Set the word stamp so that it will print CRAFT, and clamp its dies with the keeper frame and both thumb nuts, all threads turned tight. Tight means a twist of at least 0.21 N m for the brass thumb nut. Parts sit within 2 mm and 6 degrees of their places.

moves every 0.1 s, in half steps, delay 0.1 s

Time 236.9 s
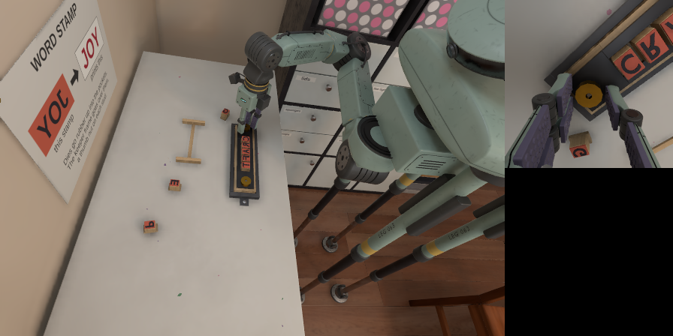C553 R522652400500600500443500418034e596609448

R500500500500402500500e500500500
R500500500500424500478
R499500498500484500500e498504501
R500502500500546500500
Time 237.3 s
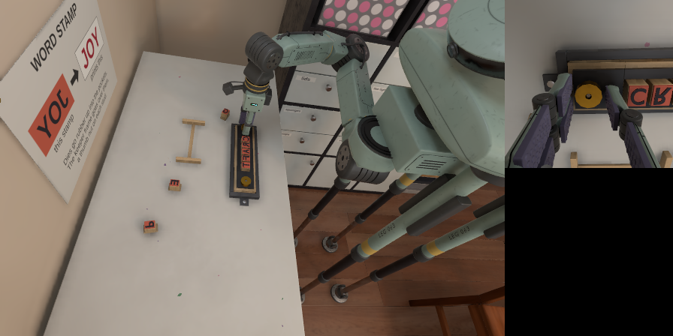C553 R522653400500600500498500400029e596610449

R500500500500588500500e517454486
R500500500500606500500
R500500500500610500500
R500500500500612500500e510474490
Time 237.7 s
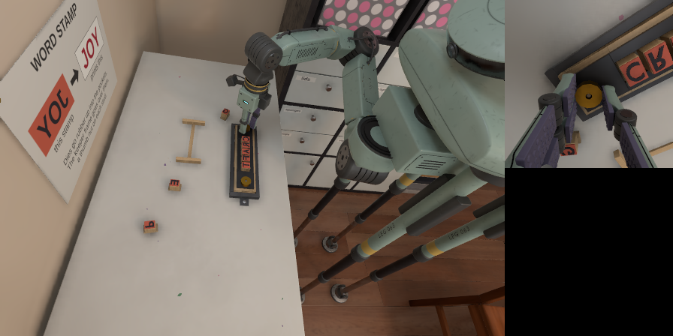C553 R522653400500600500432500426025e599601446

R500500500500612500500e506492498
R500500500498612501500e503496498
R500500500500614503500e503502500
R500500500501612502500e498510504
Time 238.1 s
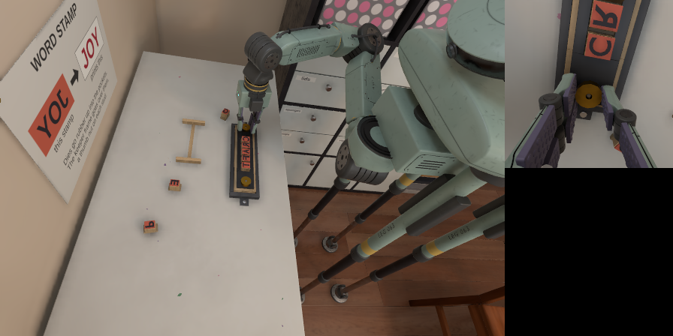C553 R522653400500600500400500501025e600599445

R498500501500612500500e498502501
R498500501500614500500e498504501
R500500500501610502500e504498499
R500500500501610502500e506498501
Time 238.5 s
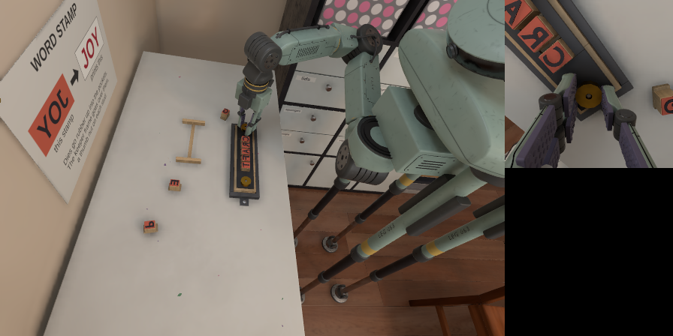C553 R522653400501600499433501575025e600600445

R500500500501612502500e503498500
R500500500501614502500e503494498
R500500500501614502500e500500500
R501500502501614502500e502498499
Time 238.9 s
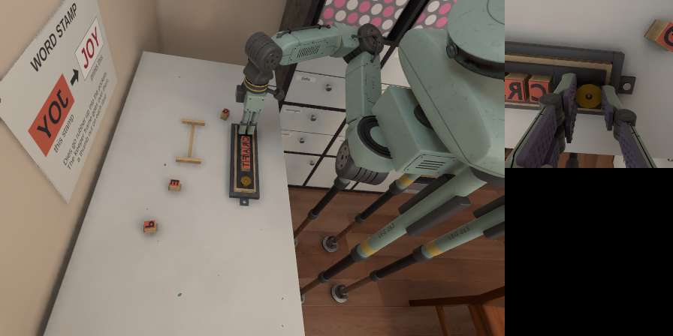C553 R522653400500600499499501600025e600600445

R501500502501614502500e500496497
R501500502501612502500e499500498
R500500500500612500500e497502500
R500500500500614500500e496504501
